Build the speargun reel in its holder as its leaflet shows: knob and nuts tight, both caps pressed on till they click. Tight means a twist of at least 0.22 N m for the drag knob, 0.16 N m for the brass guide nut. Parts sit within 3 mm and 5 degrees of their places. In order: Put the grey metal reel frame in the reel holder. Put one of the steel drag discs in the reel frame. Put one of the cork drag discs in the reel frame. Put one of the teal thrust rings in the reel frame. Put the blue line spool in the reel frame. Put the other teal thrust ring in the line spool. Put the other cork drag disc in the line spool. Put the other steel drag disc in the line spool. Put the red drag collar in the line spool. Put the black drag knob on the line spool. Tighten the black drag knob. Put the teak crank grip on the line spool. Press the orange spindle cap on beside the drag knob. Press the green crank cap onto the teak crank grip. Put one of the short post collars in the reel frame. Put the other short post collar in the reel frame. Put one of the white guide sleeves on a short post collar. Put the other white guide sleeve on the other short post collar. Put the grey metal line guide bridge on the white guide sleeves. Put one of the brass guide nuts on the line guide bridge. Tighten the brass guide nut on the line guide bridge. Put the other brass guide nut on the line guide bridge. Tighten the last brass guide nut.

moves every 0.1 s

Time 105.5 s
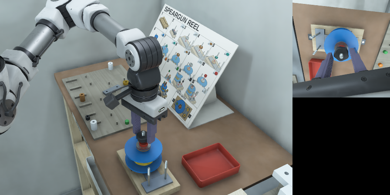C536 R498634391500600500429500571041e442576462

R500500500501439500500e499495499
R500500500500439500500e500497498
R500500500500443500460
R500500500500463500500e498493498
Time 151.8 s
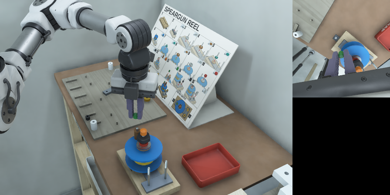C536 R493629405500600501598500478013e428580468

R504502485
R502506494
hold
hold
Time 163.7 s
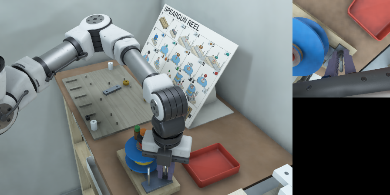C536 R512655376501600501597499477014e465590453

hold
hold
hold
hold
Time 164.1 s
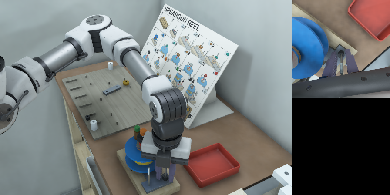C536 R512656376502600501597499477021e465591453

hold
hold
R500487500
R500472500
R500456500e497484498
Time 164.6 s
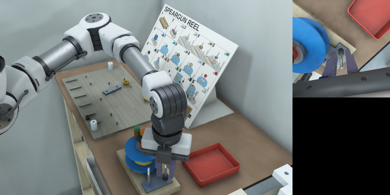C536 R512651376502600501597499477021e464588453

R501450504500500501505e494480499
R502452518499498501500e485482505
R501459535499496501500
R497468548498494500500
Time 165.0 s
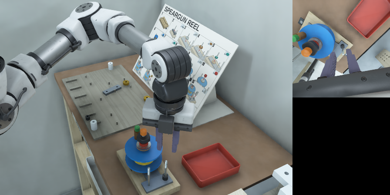C536 R513632383501600500598499479026e458582455

R489477553498493501500
R475491550497493501500
R462503544497493501500
R453511538498493500500
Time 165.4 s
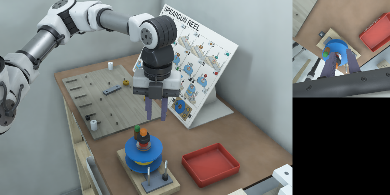C536 R504627403500600496599499489026e438584466

R450514535498494500500
R449515534498494501500
R449515534498494501500
R449515533498493501500
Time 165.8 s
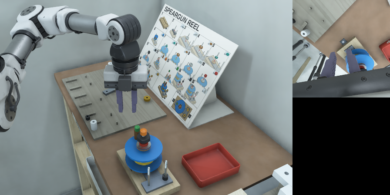C536 R487632415501600493600499496026e410591472

R449516533498493501500
R449516534498494501500e426520487
R450516534498494500500e423510478
R452518532498494500500e429508472
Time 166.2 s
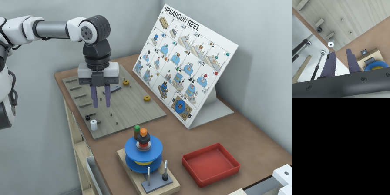C536 R464639431501599490600499507026e380599468

R457520529498495501500e442516473
R471522519498497501500
R486521510
R496515503
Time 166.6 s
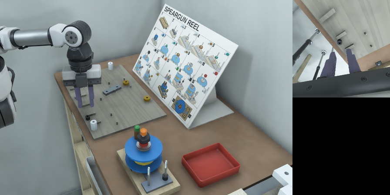C536 R452647440502599487599500512026e362606460

R500506501501499500500
hold
hold
hold
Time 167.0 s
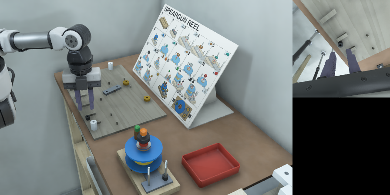C536 R451649440502599488599500512026e362607459

R500513500
R500525500501500500500
R500529500
R500522500
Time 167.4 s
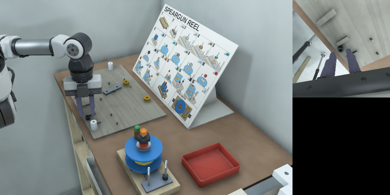C536 R451657440502599489599500512026e361611459

R500512500
R500504500
hold
R500500500500500500474
hold
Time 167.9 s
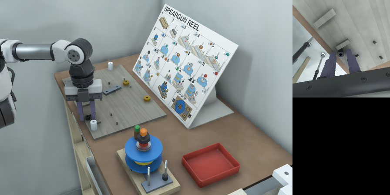C536 R451660440502599489599500512026e361612459

hold
hold
hold
hold
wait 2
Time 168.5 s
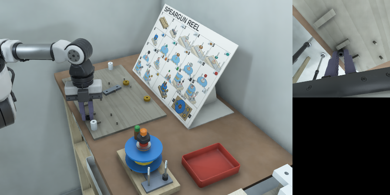C536 R451660440502599489599500512014e361612459

R500486500
R502472497
R511464485
R522465470
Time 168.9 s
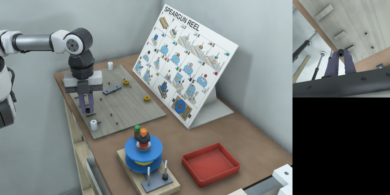C536 R454649437502599489599499513014e364607461

R531469459
R535474454
R537476451
R537476451
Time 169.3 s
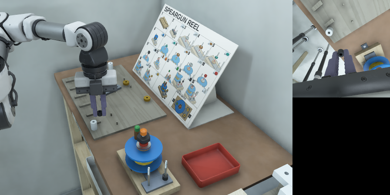C536 R468638418501599490599500512014e386595470

R537476451
R537476451
R538476450
R538477450
